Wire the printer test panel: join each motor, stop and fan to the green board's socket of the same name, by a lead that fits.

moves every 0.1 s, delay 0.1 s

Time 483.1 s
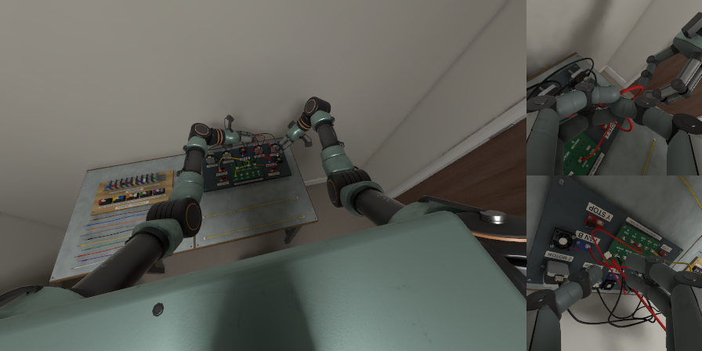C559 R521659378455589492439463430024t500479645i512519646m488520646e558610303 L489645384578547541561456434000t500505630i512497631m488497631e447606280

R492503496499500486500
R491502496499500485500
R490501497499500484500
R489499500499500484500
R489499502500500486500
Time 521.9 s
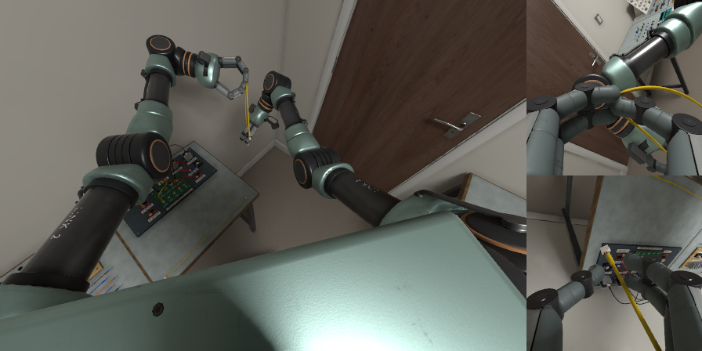C559 R484637376452585481471463412016t500483646i512516647m488516646e535596311 L489578375596527491476561425000t500505630i512497631m488497631e438571301

Rt500505500i500494500m500495500
Rt500505500i500494500m500495500
Rt500505500i500494500m500495500
Rt500505500i500494500m500495500
Rt500505500i500495500m500495500
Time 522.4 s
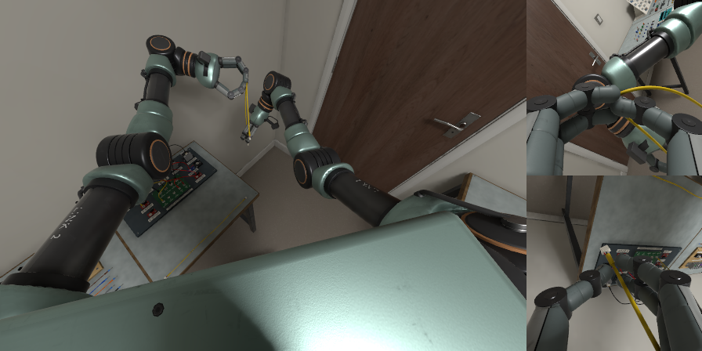C559 R484637376452585481471463412001t500490646i512508647m488509647e535596311 L489578375596527491476561425000t500505630i512497631m488497631e438571300

Rt500501500i500499500m500499500
Rt500505498i500495498m500497499
Rt500505498m500497499
hold
hold
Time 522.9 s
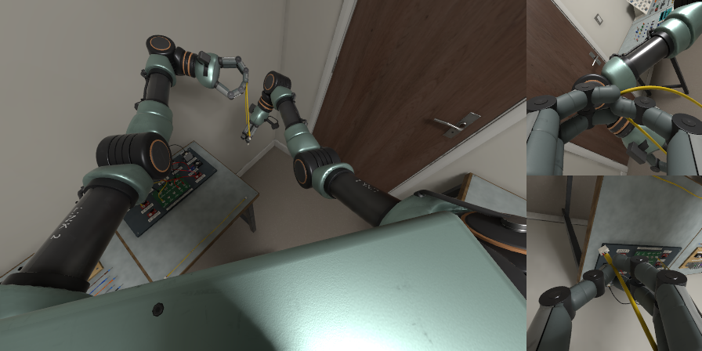C559 R484637376452585481471463412000t500493645i512506647m488505646e535596311 L489578375596527491476561425000t500505630i512497631m488497631e438571301

Rt500502499i500497499m500501500
Rt500497499i500501499m500505500
Rt500492500i500507500m500509501
Rt500491500i500509499m500510500
Rt500492501m500507501
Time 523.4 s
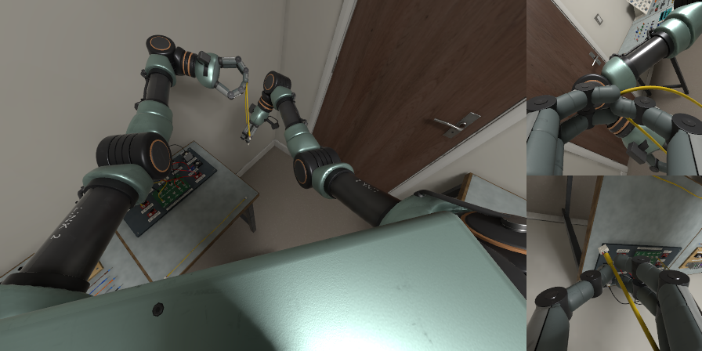C559 R484637376452585481471463412003t500489645i512509647m488510646e535596311 L489578375596527491476561425000t500505630i512497631m488497631e438571301

Rt500496500i500505500m500504500
hold
hold
hold
hold
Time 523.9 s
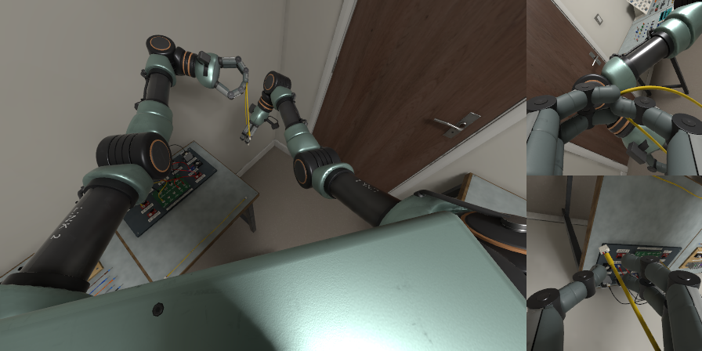C559 R484637376452585481471463412015t500484645i512515647m488515646e535596311 L489578375596527491476561425000t500505630i512497631m488497631e438571301

hold
hold
hold
hold
hold
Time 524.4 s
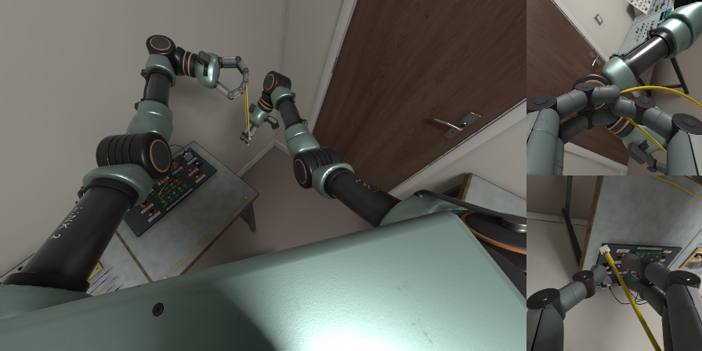C559 R484637376452585481471463412015t500484645i512515647m488515646e535596311 L489578375596527491476561425000t500505630i512497631m488497631e438571301

R501499499
Rt500504500i500496500m500496500
Ri500495500m500495500
Rt500505500i500495500
Rt500505500i500495500m500495500
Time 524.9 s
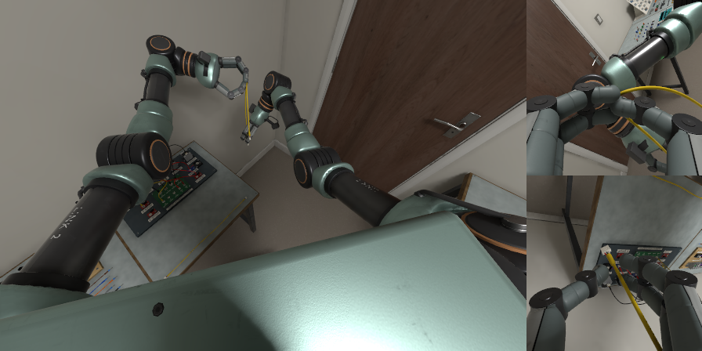C559 R484637376452585481471463412008t500487645i512512647m488512647e535596311 L489578375596527491476561425000t500505630i512497631m488497631e438571300

Rt500504500i500495500m500495500
Rt500504500i500495500m500495500
Rt500505500i500495500m500495500
Ri500494500m500495500
Rt500503500i500499499m500495500
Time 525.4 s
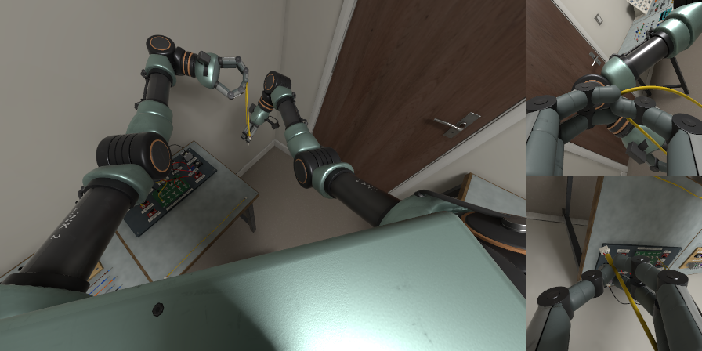C559 R484637376452585481471463412000t500492646i512507647m488506647e535596311 L489578375596527491476561425000t500505630i512497631m488497631e438571301

Ri500497499m500499500
Rt500506498i500494498m500497499
Rt500507497i500492497m500496498
hold
B500500501
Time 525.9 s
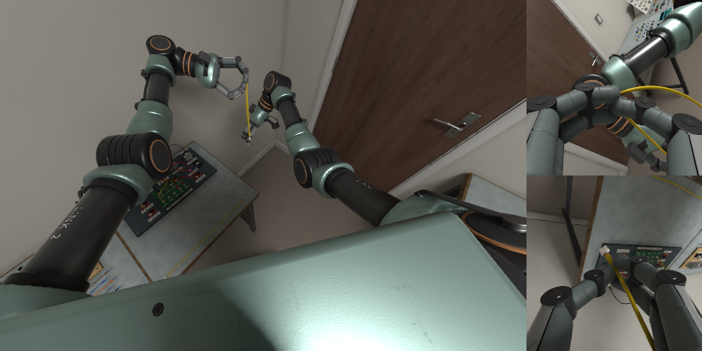C559 R484637376452585481471463412000t500493646i512506648m488503647e535596311 L489578375596527491476561425000t500505630i512497631m488497631e438571301

B499504507
B498512518
B496522532
B493530546
B491538558
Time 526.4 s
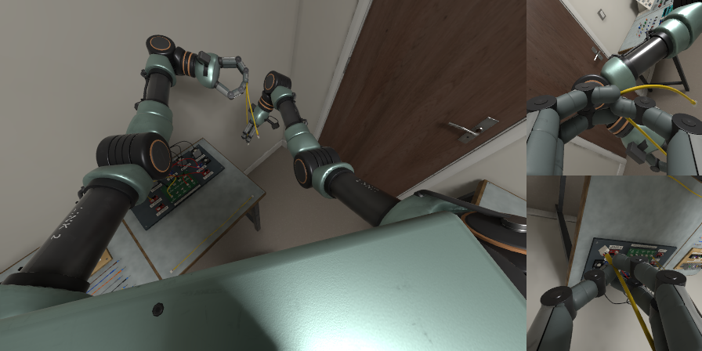C559 R483638376451585480471463412000t500494646i512506648m488503646e535596310 L488578375596527491475561425000t500505630i512497631m488497631e438571301

B489543566
R499498497 B488548573
B487549576
B487551580
B487550578
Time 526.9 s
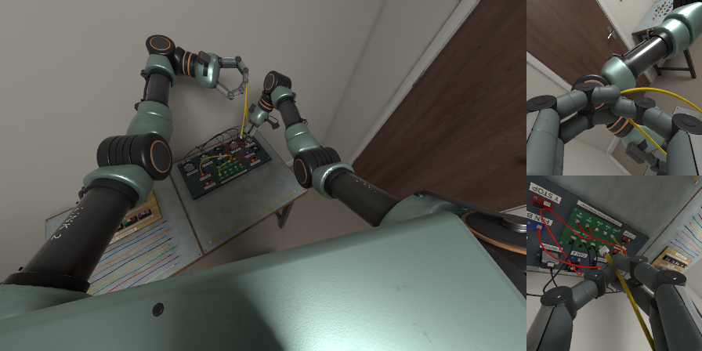C559 R484637376452585480471463412000t500494646i512506648m488503646e541596311 L489578375596527491476561425000t500505630i512497631m488497631e444571303

B488549577
B489545570
B491538561
B492532551
B494525539
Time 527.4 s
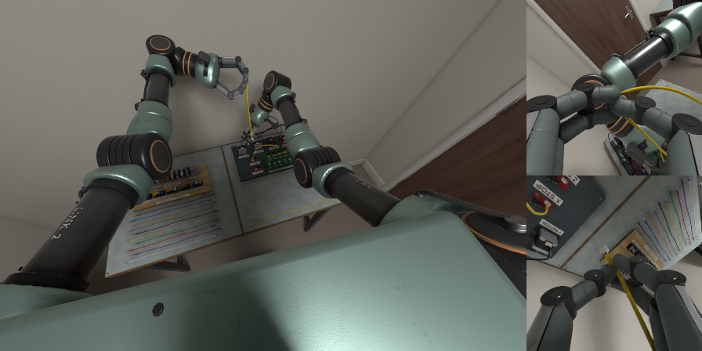C559 R485637376452586481471464412000t500494646i512506647m488503646e541596311 L490578375596526491476561425000t500505629i512497631m488497631e444571303

B496516525
B499506511
hold
hold
hold
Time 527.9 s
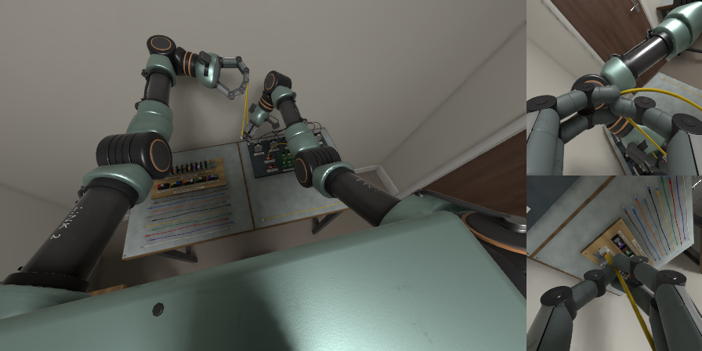C559 R484637377452585481471464412000t500494646i512506647m488503646e536595312 L490578375596527491476561425000t500505629i512497631m488497631e439571301

hold
hold
R498498497
hold
hold
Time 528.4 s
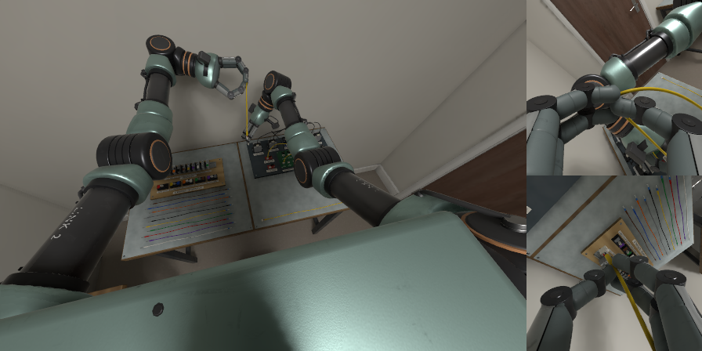C559 R484637377452585481471464412000t500494646i512506647m488503646e536596312 L489578375596527491476561425000t500505629i512497631m488497631e439571301

hold
hold
hold
hold
hold
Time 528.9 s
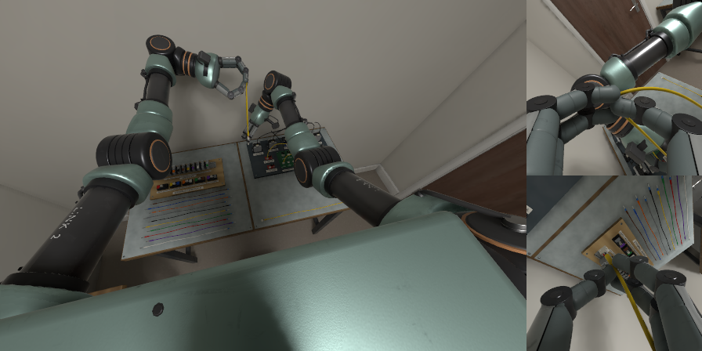C559 R484637377452585481471463412000t500494646i512506647m488503646e535595311 L489578375596527491476561425000t500505629i512497631m488497631e438571300

hold
R506504500500507499500 L500504497500499500500
R512508502500513498500 L499510497
R516510501499516498500 L499513497500498500500
R515509501499517498500 L499512497
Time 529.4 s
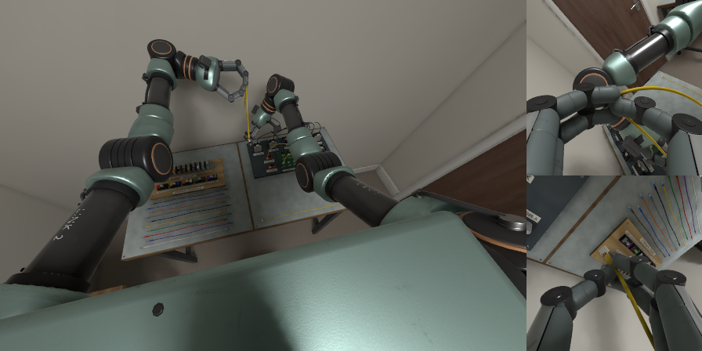C559 R487640378451586486460464416000t500494646i512506647m488503646e537599309 L489581375596527492477561424000t500505629i512497631m488497631e438573300

R515509501500517498500 L498513497500498500500
R516508500500517499500 L497513497500498500500
R516507499500517499500 L497514496500498500500
R516506498500517499500 L498513496501498500500
R516506498500516499500 L499514496500498501500
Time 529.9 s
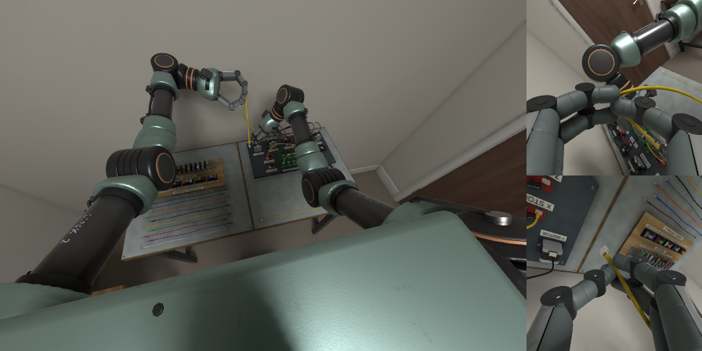C559 R495644379451587500436465432000t500494646i512506647m488503646e542608303 L488588375596527495479561424000t500505629i512497631m488497631e438579298

R517505497500517500500 L498514497500498501500
R516504496500517501500 L498514497500498500500
R517504495500517501500 L498514496500498500500
R516504495500517501500 L498515495500498500500
R515504494500517501500 L498516496500498500500
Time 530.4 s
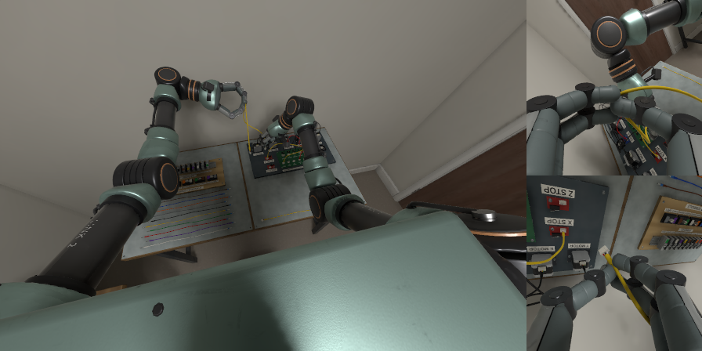C559 R504647378453587515419464454000t500494646i512506647m488503646e547615294 L487596374596527499482561423000t500505629i512497631m488497631e438584295

R515505494500517501500 L497519496500497500500
R514507495500518501500 L497521496501497500500
R513509496500519502500 L497524495501497500500
R511512497501519503500 L496527495500496501500
R509519499501519503500 L495534495500495501500
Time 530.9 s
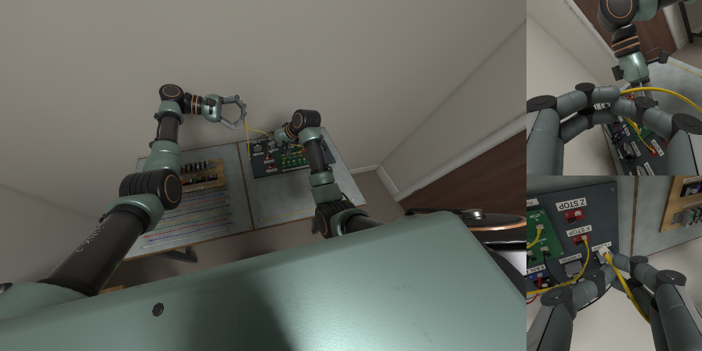C559 R511652376458586529409461483000t500494646i512506647m488503646e552621285 L485608373596527504485562423000t500505629i512497631m488497631e438591292

R505526502500519502500 L494539495500495500500
R501533504500518501500 L494543495500495500500
R497536505500515500500 L494542495500494501500
R495538504500512500500 L494542493500494502500
R494536502500510500500 L494540492500495502500
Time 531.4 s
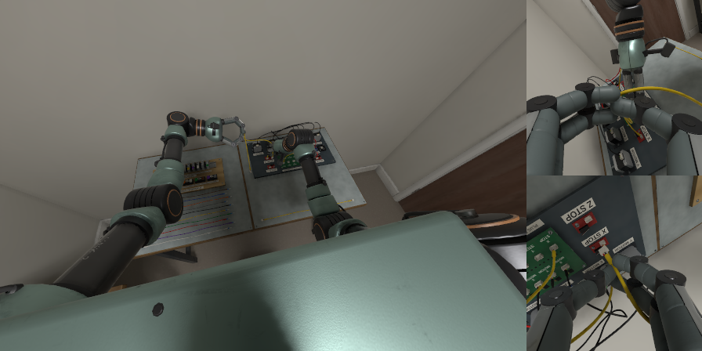C559 R512667379466585541409459511000t500494646i512506647m488503646e550625277 L482629372595529513492561421000t500505629i512497631m488497631e437599286

R495531500501508500500 L495536492500496501500
R496526498501506499500 L496531493500496501500
R498523498 L496527494500496501500
R499520498500501500500 L496523495500497501500
R500512499 L498514496500498501500
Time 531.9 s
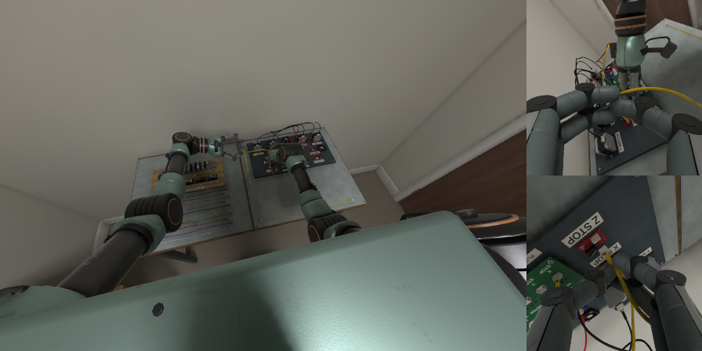C559 R510683379472585545411460520000t500494646i512506647m488503646e546625276 L480646369593530520497561421000t500505629i512497631m488497631e436604282

L500504498
hold
hold
hold
R500499499
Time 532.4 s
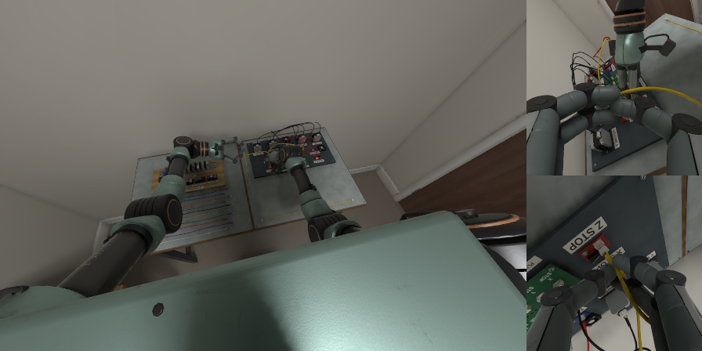C559 R510685379471585545411459520000t500494646i512506647m488503646e546624276 L479649369593531521497561421000t500505629i512497631m488497631e436604282

L500498499
R500499500 L501497500
hold
hold
L500499498
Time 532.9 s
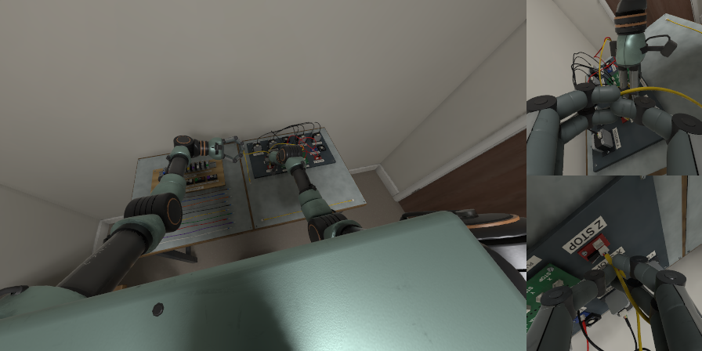C559 R510685380471585545411459520000t500494646i512506647m488503646e546624276 L480649369593531521497561421000t500505629i512497631m488497631e436604282

hold
hold
R500502499501504500500
R501505500502507500500
R500506499502506500500
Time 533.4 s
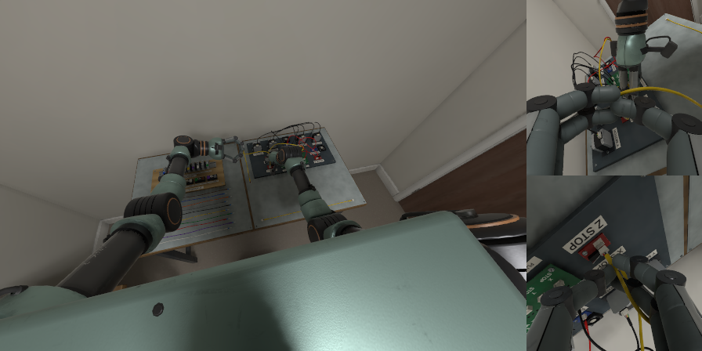C559 R510686380473584546412459523000t500494646i512506647m488503646e546624276 L479649369593531521497561421000t500505629i512497631m488497631e436604283

R500504499
R501503498
R501503499
hold
hold
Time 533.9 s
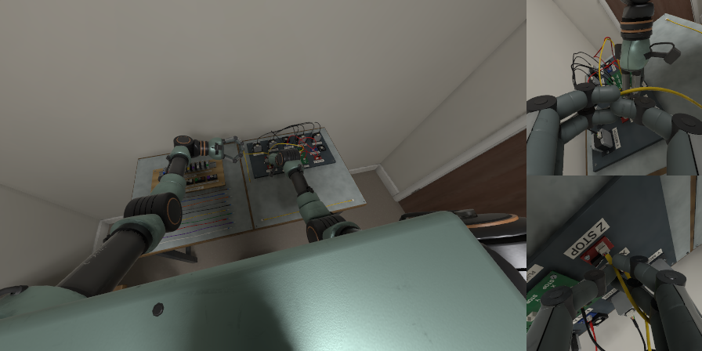C559 R510688380475584549413459526000t500494646i512506647m488503646e545625275 L479649370593531521497561421000t500505629i512497631m488497631e436604283

hold
R501498499
R501495499
hold
hold
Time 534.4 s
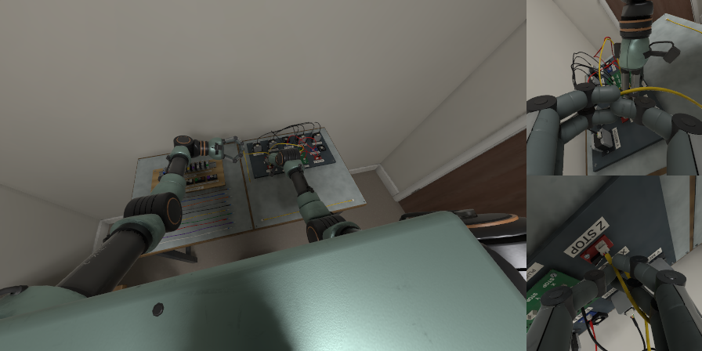C559 R511687380475584549413459526000t500494646i512506647m488503646e545625275 L479649370593531521497561421000t500505629i512497631m488497631e436604283

R500500498
R500501499
R500502499
R501502499
hold
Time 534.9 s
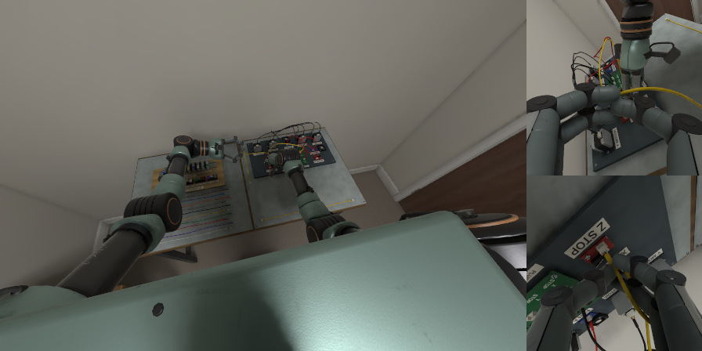C559 R511688380475584549413459526000t500494646i512506647m488503646e545625275 L479649369593531521497561421000t500505629i512497631m488497631e436604283

hold
hold
R500497499
R500495499
R500495500
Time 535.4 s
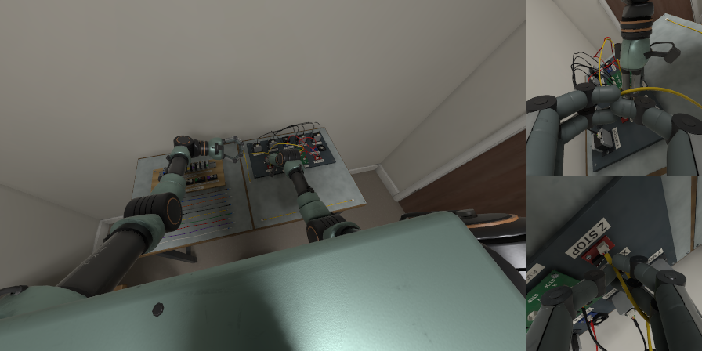C559 R511688380475584549413459526000t500494646i512506647m488503646e545625275 L479649370593531521497561421000t500505629i512497631m488497631e436604283

R500498500
R500500500
R500501500
R500502499
R500502499
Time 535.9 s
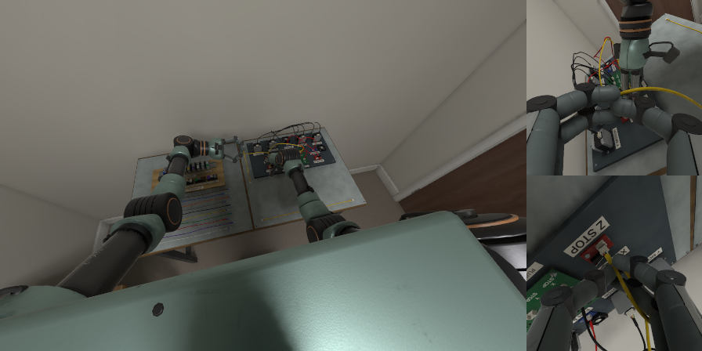C559 R511688380475584549413459526000t500494646i512506647m488503646e545625276 L479649370593531521497561421000t500505629i512497631m488497631e436604283

hold
hold
hold
R501502498t500510495i500490496m500494497
R501504498t500515493i500486494m500490495
R502505498t500516491i500485493m500489494
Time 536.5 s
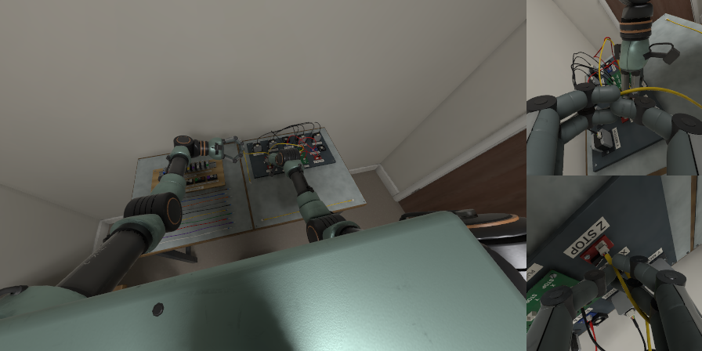C559 R511688380475584549413459526000t500494645i512506647m488502646e545625276 L479649370593531521497561421000t500505629i512497631m488497631e436604283

R502505498
R502506497
R502507497
R502507497t500514493
hold
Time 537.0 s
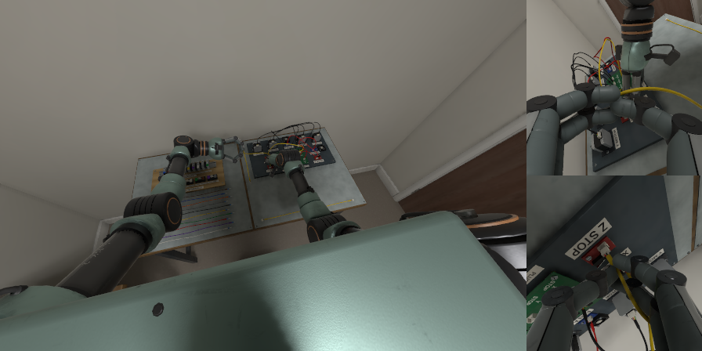C559 R511689381475583549413458525000t500497644i512507647m488501646e546625276 L480649370593531521497561421000t500505629i512497631m488497631e436603283

hold
Rt500518490i500480491m500486493
Rt500519489i500479490m500485492
R501508497
R502509497
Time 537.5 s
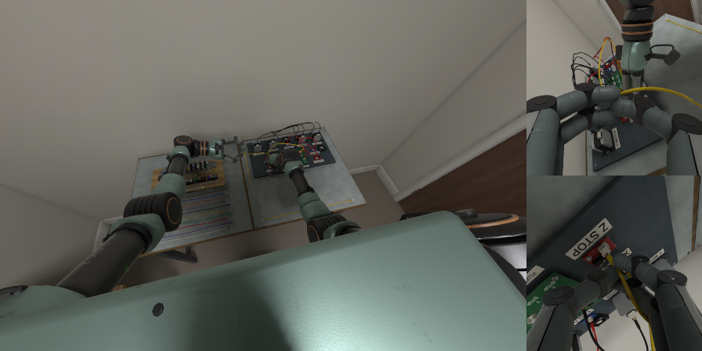C559 R511689381474583549413458525000t500497644i512507647m488501645e546625276 L480649370593531521497561421000t500505629i512497631m488497631e436603283

R502511497
R503511497
R503511497
hold
hold
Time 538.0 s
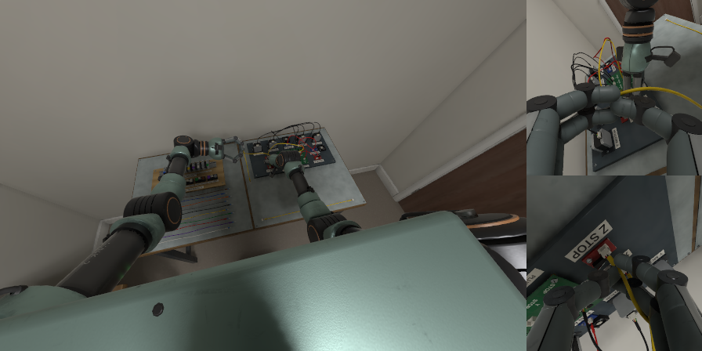C559 R511690381474583550413458525000t500499643i512508648m488501645e546625277 L480649370593531521497561421000t500505629i512497631m488497631e436603284

hold
R502505497t500514492i500479490m500487493
R501502497t500510495i500481492m500490495
R501500498t500508496i500483493m500491496
R500498499t500507496i500484493m500492496
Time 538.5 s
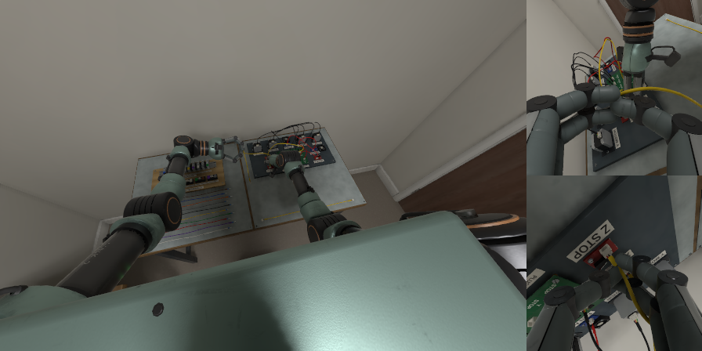C559 R511690381475583549413458525000t500500643i512509648m488501645e546625277 L479649370593531521497561421000t500505629i512497631m488497631e436603283

Rt500502498i500490495m500498498
Rt500491501i500500497m500508500
Rt500484502i500508498m500515501
Rt500483502i500509498m500516501
Rt500485502i500509499m500513501
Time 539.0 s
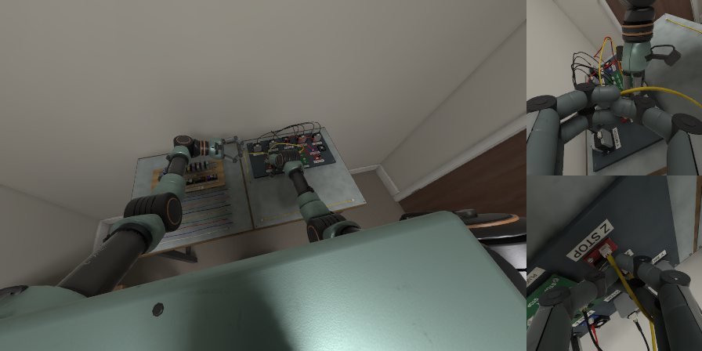C559 R511690380475584549413459526000t500493643i512510647m488507645e546625276 L479649370593531521497561421000t500505629i512497631m488497631e436604283

R500498499t500494501i500505500m500505501
Rt500499500i500501500m500501500
hold
Rt500502500
Rt500501500
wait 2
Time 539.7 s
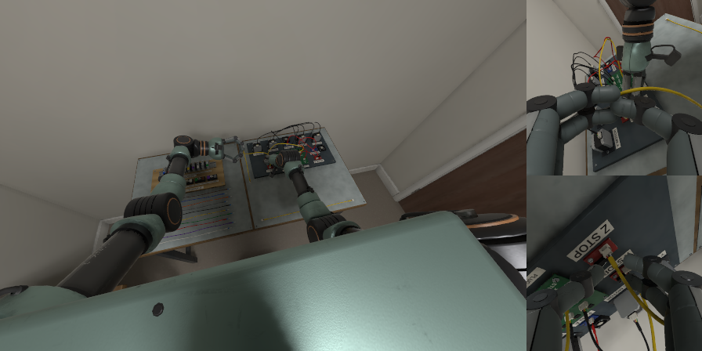C559 R511690380475584549413459526019t500481645i512517646m488517646e546625276 L480649369593531521497561421000t500505629i512497631m488497631e436604283

hold
R500497500
R499495502t500504500i500497500m500496500
R499495502t500505500i500496500
Rm500496500
R500498499t500505500i500496500m500496500
Rt500505500i500496500m500496500
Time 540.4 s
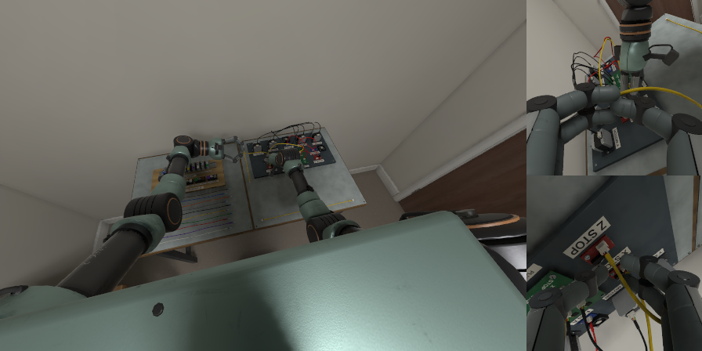C559 R511689381475584548413459526011t500486645i512514646m488514646e545624276 L480649369593531521497561421000t500505629i512497631m488497631e436604283

Rm500496500
Rt500505500i500496500m500495500
Rt500505500i500496500m500495500
Ri500496500m500495500
Rt500505500i500496500m500495500
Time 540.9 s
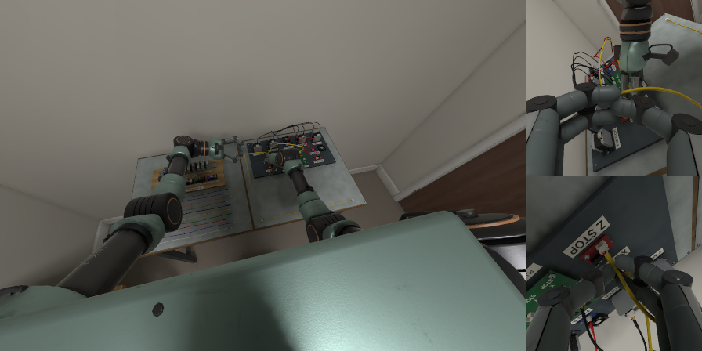C559 R511688381475584549413459526000t500493645i512509646m488508647e545624276 L479649369593531521497561421000t500505629i512497631m488497631e436604283

Rt500505500i500495500m500495500
Rt500501500i500495500m500495500
Rt500500499i500496499
Rt500506497i500495498m500496498
hold
